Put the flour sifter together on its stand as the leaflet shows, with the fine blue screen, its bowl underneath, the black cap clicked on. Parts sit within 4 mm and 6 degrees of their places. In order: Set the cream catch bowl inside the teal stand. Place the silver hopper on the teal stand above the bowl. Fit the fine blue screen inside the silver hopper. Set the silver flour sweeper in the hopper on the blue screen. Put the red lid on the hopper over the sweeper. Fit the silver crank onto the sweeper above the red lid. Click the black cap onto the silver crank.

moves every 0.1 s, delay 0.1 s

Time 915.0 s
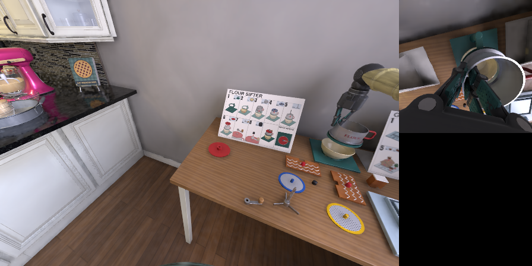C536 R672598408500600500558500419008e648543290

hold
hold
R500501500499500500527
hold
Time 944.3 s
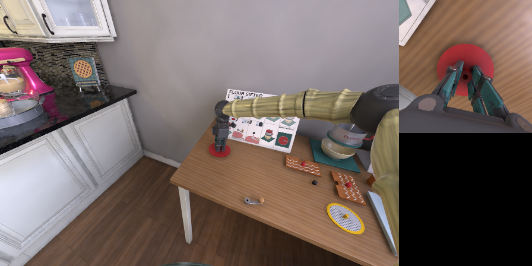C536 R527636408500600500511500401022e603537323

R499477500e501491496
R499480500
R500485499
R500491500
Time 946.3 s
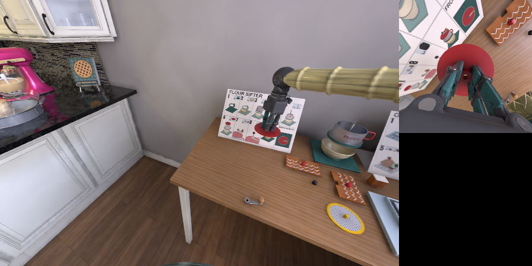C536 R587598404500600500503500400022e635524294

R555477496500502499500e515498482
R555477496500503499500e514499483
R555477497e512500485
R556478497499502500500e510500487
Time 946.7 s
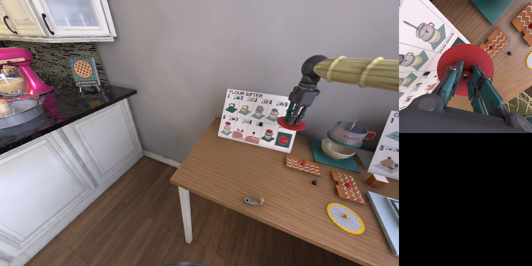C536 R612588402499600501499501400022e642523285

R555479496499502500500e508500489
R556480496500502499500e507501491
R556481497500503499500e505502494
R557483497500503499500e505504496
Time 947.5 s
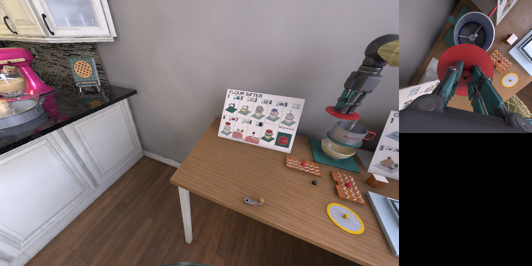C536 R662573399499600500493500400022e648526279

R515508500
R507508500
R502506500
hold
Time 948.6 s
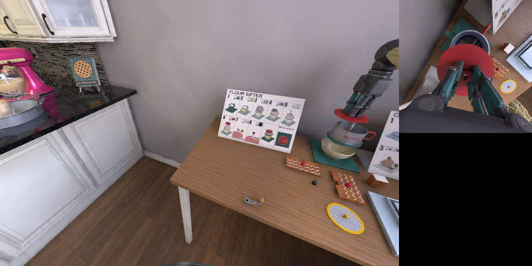C536 R671576398499600500492500400022e649528280

R519500498e502507502
R521502498e501506502
R517502499e500505502
R509503499
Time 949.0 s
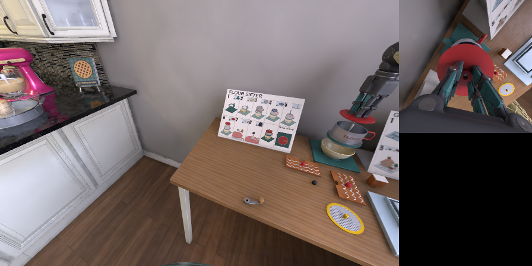C536 R678577397499600500492500400022e649530281

R503505500500501499500
R501508500
R500512500
R499516499
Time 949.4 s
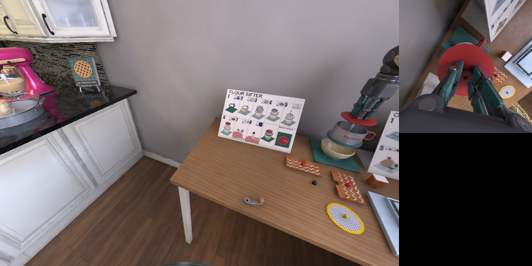C536 R680580397500600500491500400022e650532281

R499519500
R500518500
R500516500
R499512500
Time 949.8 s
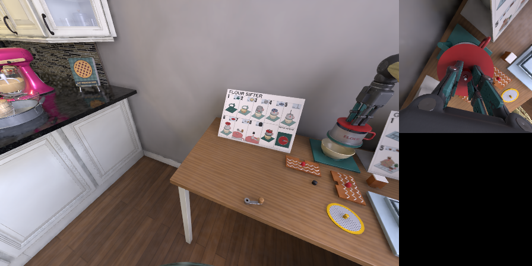C536 R680588397500600500491500400022e651534280

R499508500
hold
R499501499
hold
hold
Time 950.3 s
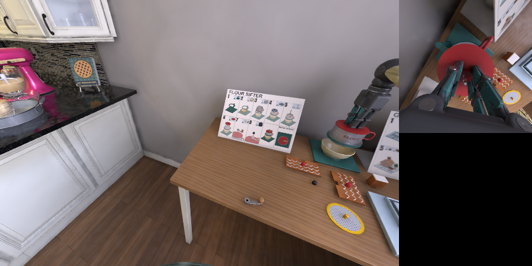C536 R680591397500600500491500400022e652535280

R499499500
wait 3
R500500500500500500518
hold
R499499500
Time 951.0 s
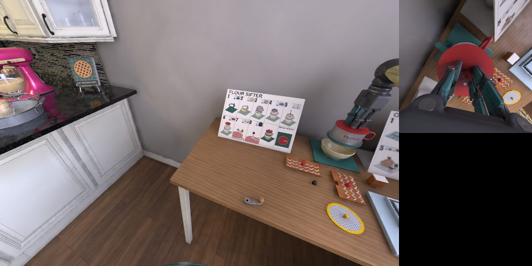C536 R680591397500600500491500400036e652535280

hold
hold
R499491500
R499480500
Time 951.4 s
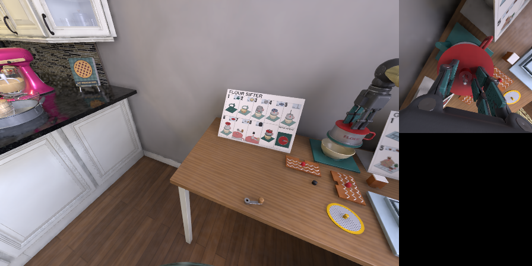C536 R680591397500600500491500400040e652535280

R491469496
R481464491
R466473482e507481475
R451490475e513485466
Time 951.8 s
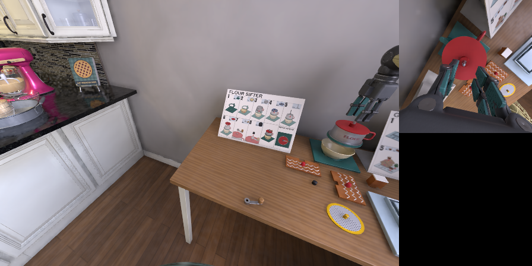C536 R674578394500600500491500400040e651529277

R445503472e513487466
R442508472e511491470
R442511473
R443513472
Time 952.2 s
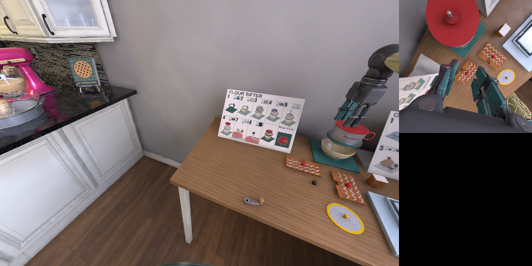C536 R650579382501600501491501400040e656523263

R443514472500501501500
R443516472e504497486
R444517473e503499491
R445519473e501498494
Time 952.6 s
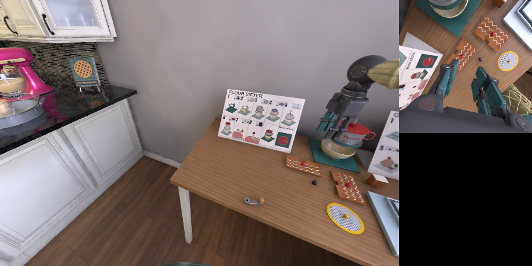C536 R625586370501600501490501401040e658519254

R445519473e499496497
R445520473e498496501
R445521473e496496504
R445522474e494495508
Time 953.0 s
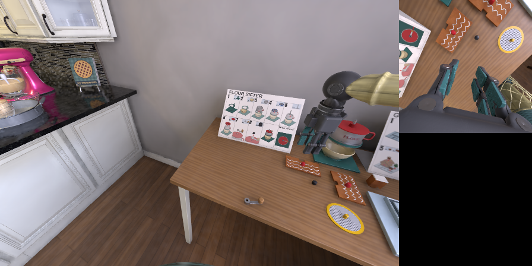C536 R601595358501600501490501401040e658518253

R445523474e492495511
R445523474499501501500e490494515
R446525473e489495518
R447526474e486494522
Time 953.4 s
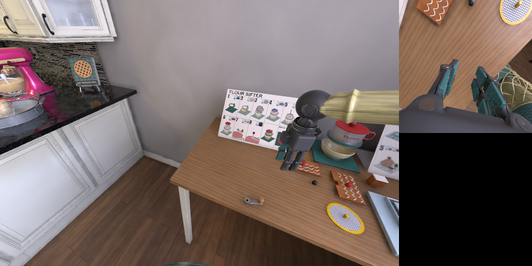C536 R578605346501600500489501401040e654515257

R447528475e483495526
R448530476e480496530
R455529479500500501500e480498530
R465526483e483500527
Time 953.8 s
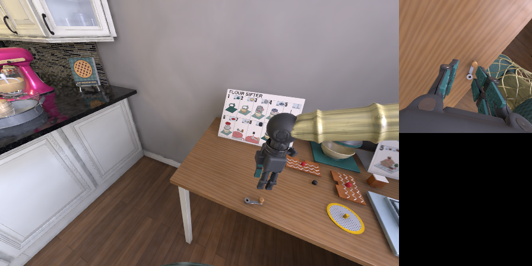C536 R555617335501600500489500401040e646511269

R476522488e488503521
R485519493
R492513497
R496507499
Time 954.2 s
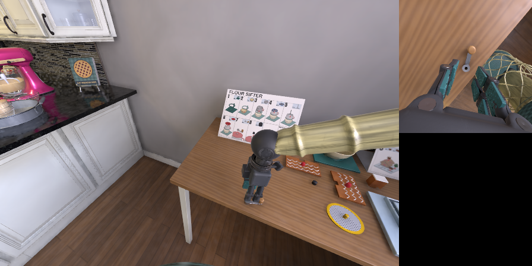C536 R546626331500600500489500401040e640512279

R499503499
hold
hold
hold
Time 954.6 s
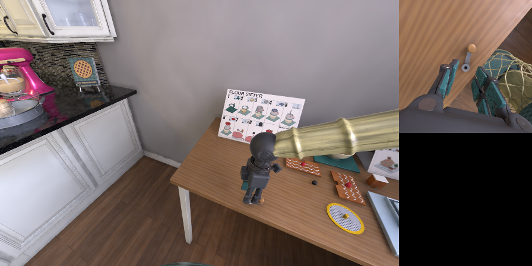C536 R546627330500600500489500401040e639512280

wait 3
R500507499500498500500
R500515498500497500500
R500521499500497500500e501511510
R500521499e500512510
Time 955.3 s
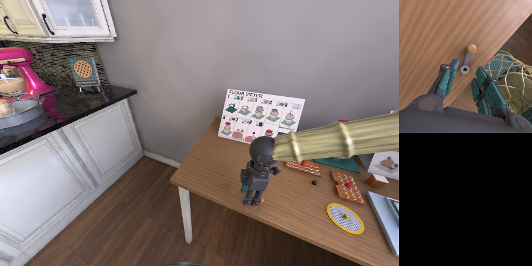C536 R546632330500600500492500400040e639514281

R500516499e499509508
R500510500
R500505500
hold
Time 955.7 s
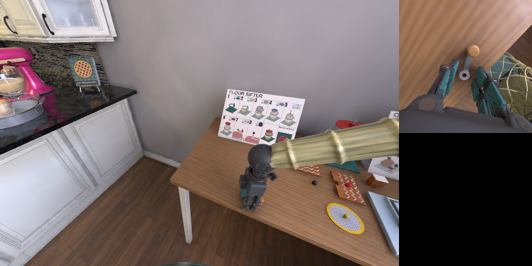C536 R546638330500600500493500400040e639518285

hold
hold
R499500500500500500460
hold
hold
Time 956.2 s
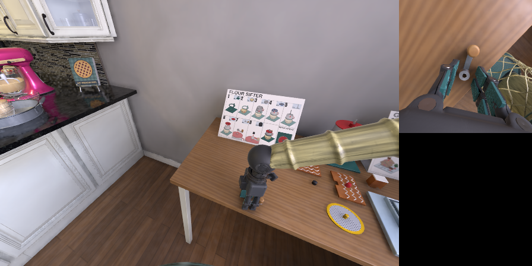C536 R546639330500600500493500400032e639518285

R500499500
hold
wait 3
R500497500
R500492500
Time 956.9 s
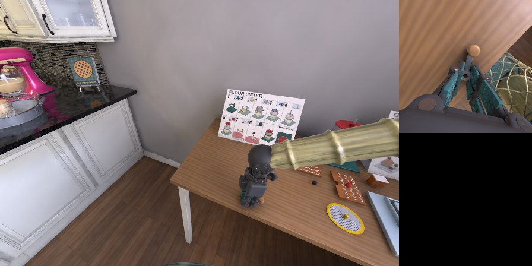C536 R546638330500600500493500400016e639518285

R500486500
R499480500
R499479500e503492490
R500482500
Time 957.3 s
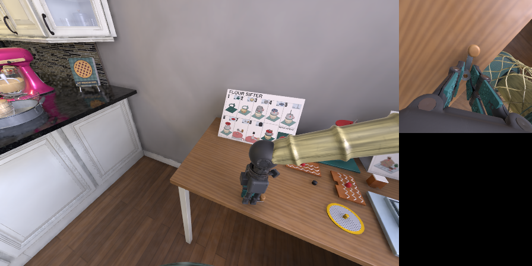C536 R546633330500600501493500400016e639515282

R500488500
hold
hold
hold
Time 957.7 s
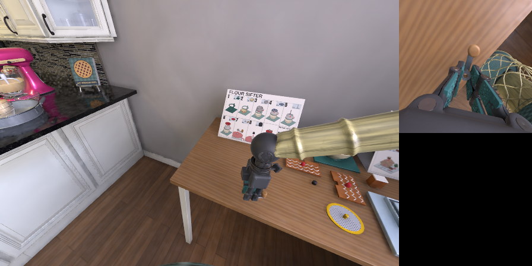C536 R546627330500600500493500400016e640513279

hold
hold
R512496506500501500500
R525491514500502500500
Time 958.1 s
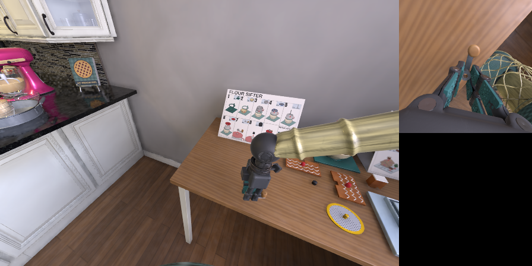C536 R546627330500600500493500400016e640513279

R538486520500503500500e521507476
R546482524500504500500e523508472
R548479526500505500500e520505473
R548476526500505499500e516503476
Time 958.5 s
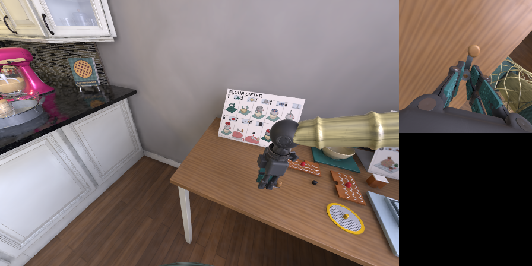C536 R564621339499600500487500401016e648515269

R547475526500505499500e513502478
R547475526500504499500e510502481
R547474525500504499500e508501484
R547473525500505499500e506500487
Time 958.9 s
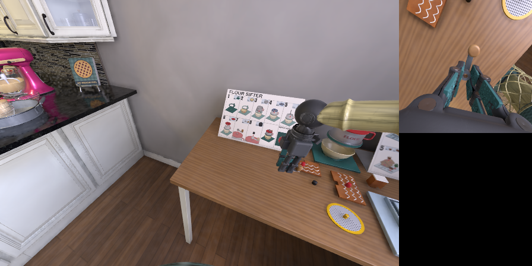C536 R585610351499600500481500402016e655517259

R547473526500505499500e504500491
R546474526500504499500e503500494
R547474526501504499500e501500497
R547474526500505499500
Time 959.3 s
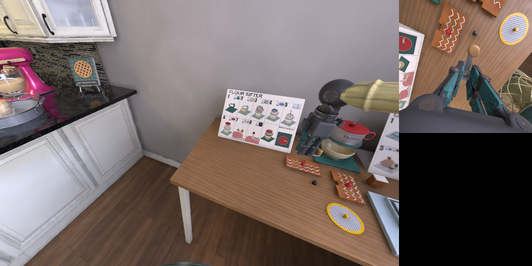C536 R606598362499600500474500403016e657518255

R547475526500505499500
R547476526500504498500e498501507
R547478526501504499500e498503510
R548479527501505499500e496502513
